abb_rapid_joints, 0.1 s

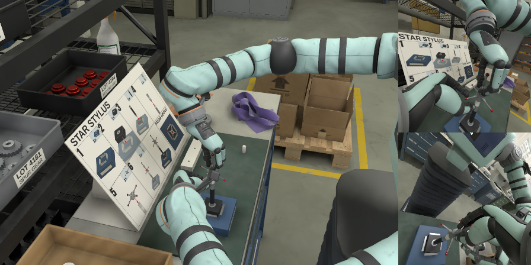R joints 80 25 -65 63 154 -115 -55, 457 -12 1053, 0 0 -100, -83 56 0, 6, tips 12 29 105, 20 49 105, 6 47 106. L joints 57 50 -65 94 126 -34 22, 468 23 1031, -40 -72 -57, -87 49 0, 7, tips 12 -25 105, 13 -53 106, 5 -37 62. Torso joints 341. Base. Camera 284 649 1649, 24 -77 -59, -96 -28 -2
T_ROB_R: MoveAbsJ [80.3,25.1,-65.2,62.7,154.0,-114.7,-55.2], vmax, fine, tool0;
T_ROB_R: g_MoveTo 6.1;
T_ROB_R: Set_thumb [12.2,29.2,105.0];
T_ROB_R: Set_index [20.0,48.5,105.2];
T_ROB_R: Set_middle [5.8,47.2,105.9];
T_ROB_L: MoveAbsJ [56.9,50.0,-64.6,94.2,126.2,-33.6,22.4], vmax, fine, tool0;
T_ROB_L: g_MoveTo 7.1;
T_ROB_L: Set_thumb [12.4,-25.4,104.6];
T_ROB_L: Set_index [12.7,-53.2,105.5];
T_ROB_L: Set_middle [5.4,-37.1,62.3];
Set_torso [341.1];
Set_base [0.0,0.0,0.0];

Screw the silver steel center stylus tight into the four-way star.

T_ROB_R: MoveAbsJ [75.5,34.0,-63.2,77.8,139.3,-91.5,-39.3], vmax, fine, tool0;
T_ROB_R: g_MoveTo 0.0;
T_ROB_R: Set_thumb [14.4,41.8,100.2];
T_ROB_R: Set_index [19.2,42.6,103.2];
T_ROB_R: Set_middle [4.7,43.2,102.9];
T_ROB_L: MoveAbsJ [56.9,50.1,-64.6,94.3,126.1,-33.5,22.5], vmax, fine, tool0;
T_ROB_L: g_MoveTo 7.4;
T_ROB_L: Set_thumb [12.3,-25.2,104.7];
T_ROB_L: Set_index [12.5,-53.4,105.4];
T_ROB_L: Set_middle [5.4,-37.0,61.8];
Set_base [0.1,0.2,0.0];
